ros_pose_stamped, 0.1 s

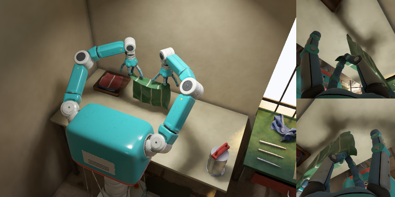R 489 -123 317, -1 -1 -100, -99 -12 1, 0, tips 0 -4 124, 75 0 122, 0 7 123, -83 0 119. L 488 114 315, -1 -1 -100, 100 -1 -1, 0, tips 0 4 124, 75 0 122, 0 -4 124, -76 0 122. Base. Camera -715 -555 1460, 64 29 -71, 42 -91 0
right_pose: {position: {x: 0.4893, y: -0.1234, z: 0.3167}, orientation: {x: 0.749, y: -0.662, z: 0.001, w: 0.006}}
right_gripper: {position: 0.0000}
right_thumb: {thumb_x: 0.0000, thumb_y: -0.0042, thumb_z: 0.1235}
right_index: {index_x: 0.0755, index_y: 0.0000, index_z: 0.1221}
right_middle: {middle_x: 0.0000, middle_y: 0.0067, middle_z: 0.1233}
right_ring: {ring_x: -0.0830, ring_y: 0.0000, ring_z: 0.1189}
left_pose: {position: {x: 0.4885, y: 0.1137, z: 0.3152}, orientation: {x: -0.710, y: -0.705, z: 0.005, w: 0.001}}
left_gripper: {position: 0.0000}
left_thumb: {thumb_x: 0.0000, thumb_y: 0.0041, thumb_z: 0.1242}
left_index: {index_x: 0.0752, index_y: 0.0000, index_z: 0.1217}
left_middle: {middle_x: 0.0000, middle_y: -0.0036, middle_z: 0.1236}
left_ring: {ring_x: -0.0755, ring_y: 0.0000, ring_z: 0.1219}
base: {forward: 0.0000, left: 0.0000, turn_left: 0.000}

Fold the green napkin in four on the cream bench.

right_pose: {position: {x: 0.4927, y: -0.1230, z: 0.3141}, orientation: {x: 0.749, y: -0.662, z: 0.006, w: 0.002}}
right_thumb: {thumb_x: 0.0000, thumb_y: 0.0195, thumb_z: 0.1064}
right_index: {index_x: 0.0762, index_y: 0.0000, index_z: 0.1216}
right_middle: {middle_x: 0.0000, middle_y: -0.0247, middle_z: 0.0973}
right_ring: {ring_x: -0.0849, ring_y: 0.0000, ring_z: 0.1172}
left_pose: {position: {x: 0.4919, y: 0.1141, z: 0.3137}, orientation: {x: -0.710, y: -0.705, z: 0.001, w: -0.004}}
left_thumb: {thumb_x: 0.0000, thumb_y: -0.0211, thumb_z: 0.1052}
left_index: {index_x: 0.0753, index_y: 0.0000, index_z: 0.1217}
left_middle: {middle_x: 0.0000, middle_y: 0.0275, middle_z: 0.0965}
left_ring: {ring_x: -0.0753, ring_y: 0.0000, ring_z: 0.1221}
base: {forward: 0.0002, left: 0.0000, turn_left: 0.000}
